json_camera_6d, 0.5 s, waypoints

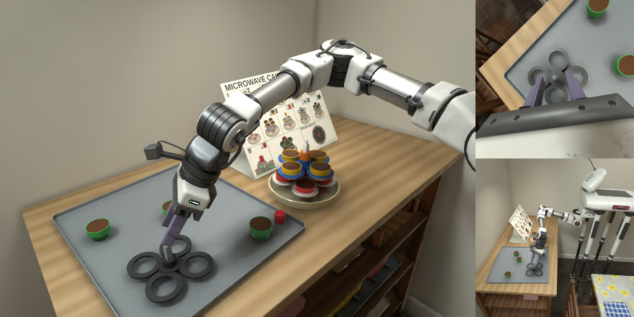R -129 134 580, -46 83 32, -19 -44 88, 42. Base. Camera 482, -4 -89 -46
{"arm": {"position": [-0.129, 0.134, 0.580], "rotation": [-0.867, -0.346, -0.360, -0.187, -0.443, 0.877], "gripper": 0.042}, "base": [0.000, 0.000, 0.000]}

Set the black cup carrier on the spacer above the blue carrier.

{"arm": {"position": [-0.133, 0.186, 0.602], "rotation": [-0.868, -0.345, -0.358, -0.186, -0.442, 0.878], "gripper": 0.042}, "base": [0.000, 0.000, 0.000]}
